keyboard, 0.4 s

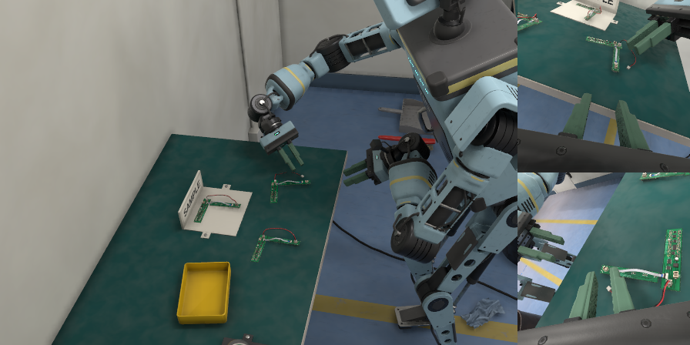R 9 1238 1440, 48 54 -69, -87 30 -38, 18. L 158 1246 1378, -86 50 7, 8 0 100, 34. Base. Camera 1289, -6 66 75, 100 8 0

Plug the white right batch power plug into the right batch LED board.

R> d1 f9 w6 k10 q19 j7
